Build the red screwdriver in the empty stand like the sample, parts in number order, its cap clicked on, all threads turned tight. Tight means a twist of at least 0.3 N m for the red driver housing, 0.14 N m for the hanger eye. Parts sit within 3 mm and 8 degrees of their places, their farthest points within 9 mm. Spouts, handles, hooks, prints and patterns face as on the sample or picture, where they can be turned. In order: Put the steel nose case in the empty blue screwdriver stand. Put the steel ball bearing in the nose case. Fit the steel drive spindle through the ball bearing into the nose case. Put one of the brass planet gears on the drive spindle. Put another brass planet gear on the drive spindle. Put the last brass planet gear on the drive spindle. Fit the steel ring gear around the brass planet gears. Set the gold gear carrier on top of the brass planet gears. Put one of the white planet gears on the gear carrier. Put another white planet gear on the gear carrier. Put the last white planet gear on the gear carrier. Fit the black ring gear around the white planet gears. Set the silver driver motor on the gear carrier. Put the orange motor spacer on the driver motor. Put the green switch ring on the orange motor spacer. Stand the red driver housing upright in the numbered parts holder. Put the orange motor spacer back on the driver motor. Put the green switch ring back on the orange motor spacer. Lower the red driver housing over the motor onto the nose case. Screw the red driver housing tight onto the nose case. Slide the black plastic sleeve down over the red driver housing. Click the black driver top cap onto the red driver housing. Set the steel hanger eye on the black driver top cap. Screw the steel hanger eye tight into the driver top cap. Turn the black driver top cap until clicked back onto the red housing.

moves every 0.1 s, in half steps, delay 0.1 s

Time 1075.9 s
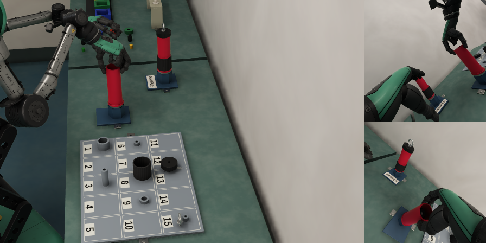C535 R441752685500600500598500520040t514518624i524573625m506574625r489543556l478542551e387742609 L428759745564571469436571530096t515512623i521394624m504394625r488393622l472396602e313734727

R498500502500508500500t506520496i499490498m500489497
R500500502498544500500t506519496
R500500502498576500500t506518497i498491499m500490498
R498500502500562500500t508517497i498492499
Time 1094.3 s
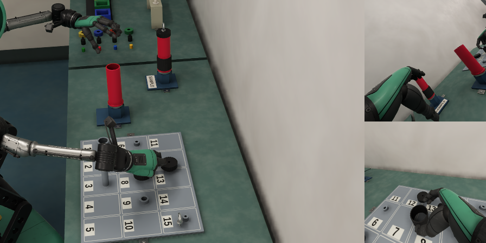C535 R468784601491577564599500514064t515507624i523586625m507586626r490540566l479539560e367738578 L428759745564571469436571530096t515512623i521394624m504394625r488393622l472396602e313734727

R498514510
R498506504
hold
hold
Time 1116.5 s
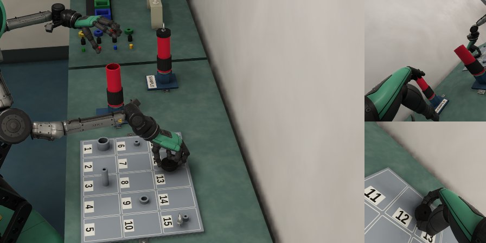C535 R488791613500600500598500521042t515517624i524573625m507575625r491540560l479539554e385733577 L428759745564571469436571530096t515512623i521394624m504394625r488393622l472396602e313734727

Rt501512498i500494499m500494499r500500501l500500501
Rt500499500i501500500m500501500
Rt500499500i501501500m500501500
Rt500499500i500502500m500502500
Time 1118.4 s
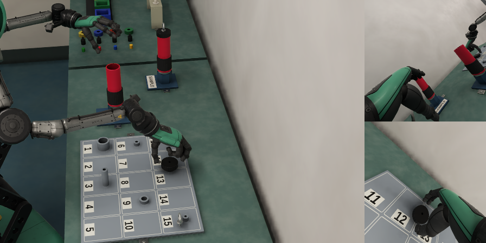C535 R488787613500600500598500521063t515507625i524585625m507586626r490540566l478540559e385732576 L428759745564571469436571530096t515512623i521394624m504394625r488393622l472396602e313734727

hold
hold
hold
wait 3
R500514500
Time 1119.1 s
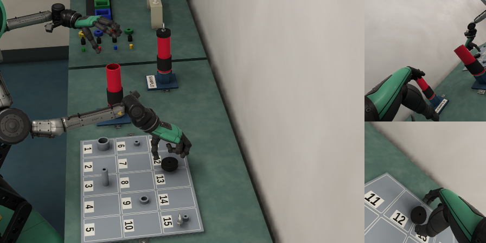C535 R488784613500600500598500521063t515507625i524585625m507586626r490540566l478540559e385732576 L428759745564571469436571530096t515512623i521394624m504394625r488393622l472396602e313734727

R502530500500502500500
R502536500
R502530500
R500518500
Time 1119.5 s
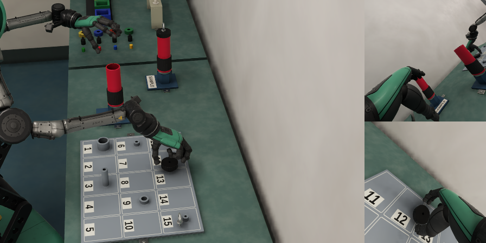C535 R488790613500600500598500520063t515507625i524585625m507586626r490540566l478540559e386733577 L428759745564571469436571530096t515512623i521394624m504394625r488393622l472396602e313734727

hold
R498500500
hold
hold
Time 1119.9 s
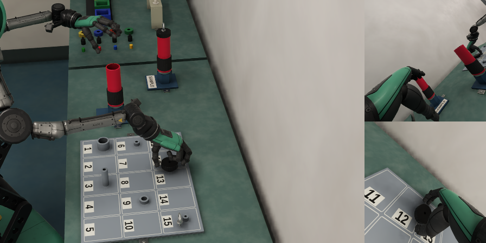C535 R488791613500600500598500520063t515507625i524585625m507586626r490540566l478540559e386733578 L428759745564571469436571530096t515512623i521394624m504394625r488393622l472396602e313734727

hold
Rt500505500i499495500m499495500
hold
Ri500495500m500495500
Rt500504500i500495500m500495500
Rt500504500i500495500m500495500
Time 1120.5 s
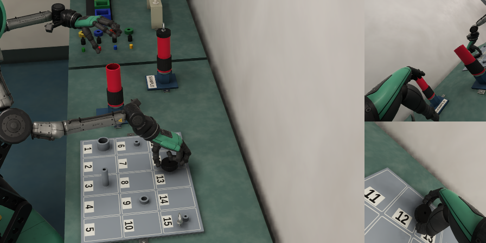C535 R488791613500600500598500520054t515512625i523581626m506581626r490540566l478540559e385733578 L428759745564571469436571530096t515512623i521394624m504394625r488393622l472396602e313734727

Rt500504500i500495500m500495500
Rt500504500i500495500m500494500
Rt500499500i500495500m500500499
Rt500501500i500499500m500499500
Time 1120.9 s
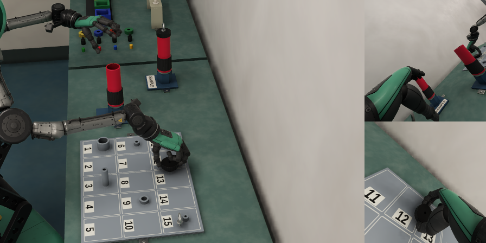C535 R488791613500600500598500520046t515514625i524575626m506576626r490540566l478540559e385733578 L428759745564571469436571530096t515512623i521394624m504394625r488393622l472396602e313734727

Rt501518497i499493498m500492497r500500499l501500499
Rt503534491i498486496m500484495r500500497l501500498
Rt504544485i498480494m499479492l501500497
Rt503542486r500500497
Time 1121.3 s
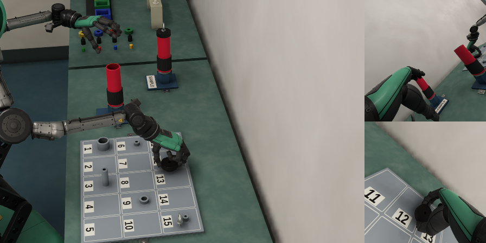C535 R488791613500600500598500520043t515516624i523573625m506575625r490540565l479540558e385733578 L428759745564571469436571530096t515512623i521394624m504394625r488393622l472396602e313734727

Rt503542485i498478494m499477492r500500497l500500498
Rr500500497l500500498
Rr500500497l500501498
hold
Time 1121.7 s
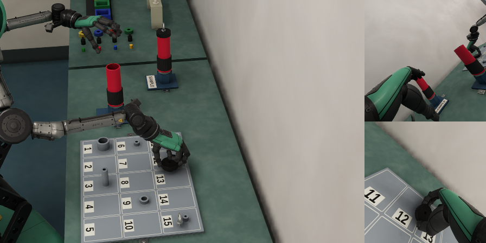C535 R488791613500600500598500520042t515517624i524573625m505575625r490540561l479540555e385733578 L428759745564571469436571530096t515512623i521394624m504394625r488393622l472396602e313734727

R500490500r500501497l500501498
R500474500
R492452510500498500500
R479436531500492500500r499501498l500501498
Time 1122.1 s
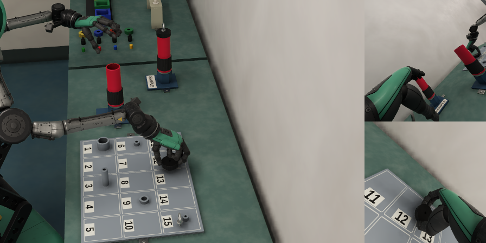C535 R488789613500600500598500520042t515517624i524573625m505575625r490541558l478541553e385733577 L428759745564571469436571530096t515512623i521394624m504394625r488393622l472396602e313734727

R466428551500488500500
R456430566500486500500
R453436576500486500500
R449440580500484502500
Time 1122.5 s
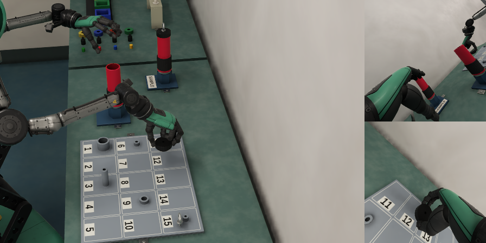C535 R482776622501600500596500527042t515517624i524573625m505575625r490542556l478542551e384732575 L428759745564571469436571530096t515512623i521394624m504394625r488393622l472396602e313734727

R447444582502484502500
R447446580502484502500
R447446582500484502500
R447444580500482500500
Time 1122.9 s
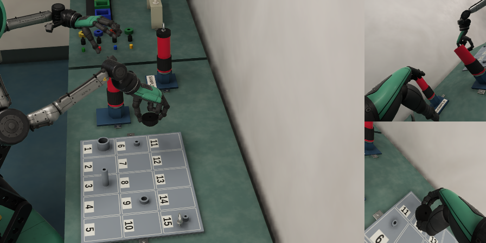C535 R471764638500600500593500537041t515517624i524572625m505575625r490542556l478542551e384732576 L428759745564571469436571530096t515512623i521394624m504394625r488393622l472396602e313734727

R447446580500482500500
R447446580500482502500
R449446582500484502500
R449446580500484500500
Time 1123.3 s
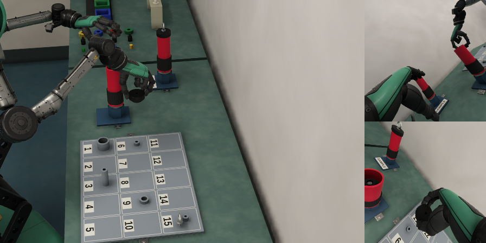C535 R460753655500600500587500549041t515517624i524572625m505575625r490542556l478542551e389733580 L428759745564571469436571530096t515512623i521394624m504394625r488393622l472396602e313734727

R447448580502484500500
R447448580502482502500
R447456582500482502500
R447468582500484500500
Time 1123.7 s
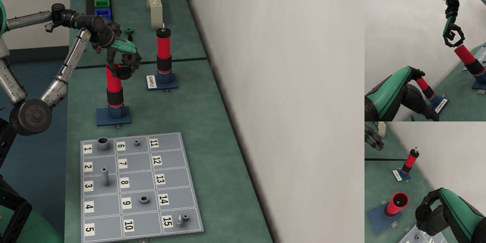C535 R450742672500600500581500558041t515517624i524572625m505575625r490542556l478542551e396733589 L428759745564571469436571530096t515512623i521394624m504394625r488393622l472396602e313734727

R456490566500488500500
R473514539502492502500
R489522516502496502500
hold
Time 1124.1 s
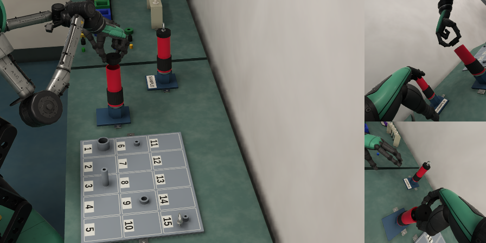C535 R441739685500600500576500565041t515517624i524572625m505575625r490542556l478542551e400734599 L428759745564571469436571530096t515512623i521394624m504394625r488393622l472396602e313734727

Rt502542485m501477492r500501500
R500500500
hold
hold
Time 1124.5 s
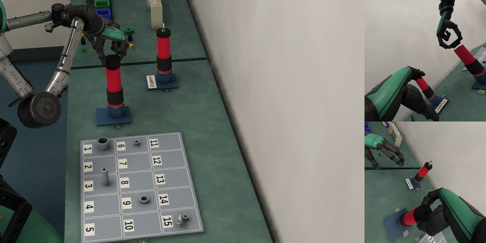C535 R441741685499600500575500566041t514517624i525572625m506575625r490542556l478542551e399734599 L428759745564571469436571530096t515512623i521394624m504394625r488393622l472396602e313734727

hold
hold
hold
R498504502500500494500t506541485m499476491
R496506502500500492500
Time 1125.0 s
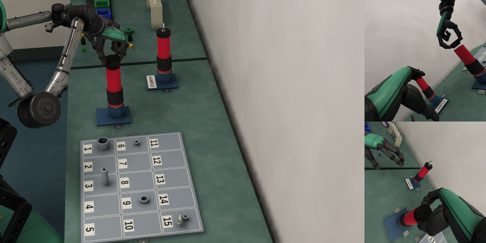C535 R441741686499600500575500566041t513517624i525571625m507576625r490543556l478542551e399734599 L428759745564571469436571530096t515512623i521394624m504394625r488393622l472396602e313734727

R496508502500500494500
R498508500
R500508500500500498500
R500508500
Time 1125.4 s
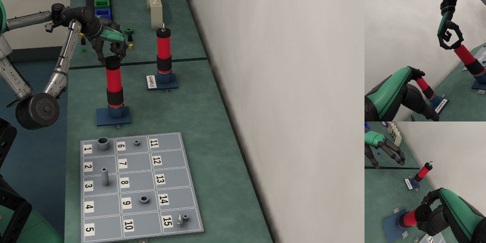C535 R440743686503600500575497566041t514517624i525572625m506575625r490543556l478542551e398735597 L428759745564571469436571530096t515512623i521394624m504394625r488393622l472396602e313734727

hold
hold
hold
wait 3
R500506500t506542485i496479494
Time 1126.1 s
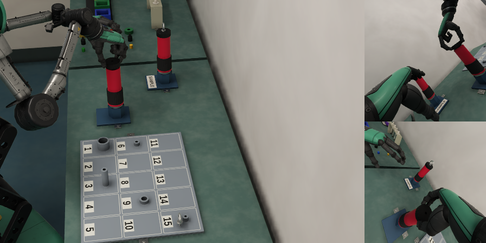C535 R440744686504600500575497566041t514517624i525572625m506575625r490543556l478542551e397735597 L428759745564571469436571530096t515512623i521394624m504394625r488393622l472396602e313734727

R500512500
R500516500
R500516500
R502522498
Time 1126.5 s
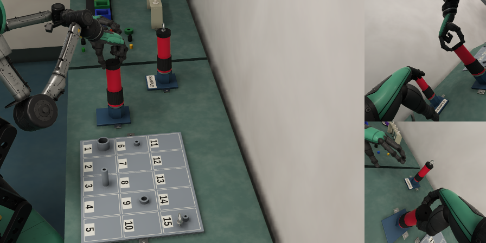C535 R440745686504600501575496566041t516517624i523572625m506575625r490543556l478542551e397735596 L427759745564571469436571530096t515512623i521394624m504394625r488393622l472396602e313734727

R502526498
R502526498t504542485i498479494m500478492
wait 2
R500516500
R500510500
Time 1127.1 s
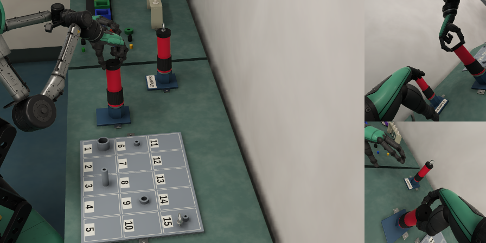C535 R441746686505600501575496566041t516517624i524571625m506575625r490543556l478542551e396735596 L427759745564570469436571530096t515512623i521394624m504394625r488393622l472396602e313734727

R500504500
R500498500
R500498500
R500498500
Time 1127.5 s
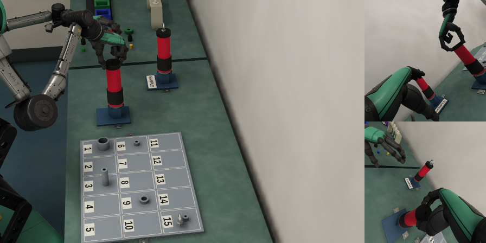C535 R441746686504600500575497566041t516517624i524571625m506575625r490543556l478542551e397735597 L428759745564571469436571530096t515512623i521394624m504394625r488393622l472396602e313734727

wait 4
R500496500
hold
hold
R500494500
hold
hold
R498494500
hold
